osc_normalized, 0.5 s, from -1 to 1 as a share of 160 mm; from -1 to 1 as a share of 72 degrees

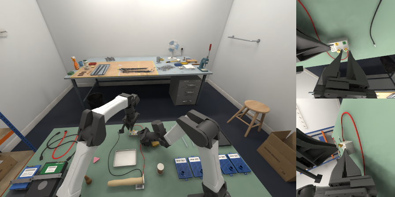R 446 16 31, 32 86 -41, -13 -39 -91, 0. L 459 73 54, 13 -8 -99, 47 88 -1, 19. Camera -72 -7 664, 82 -7 -56, -8 -100 0

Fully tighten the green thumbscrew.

[0.000, 0.000, 0.000, 0.000, 0.000, 0.000, 1.00, 0.019, -0.018, -0.008, 0.006, -0.007, 0.784, 0.50]
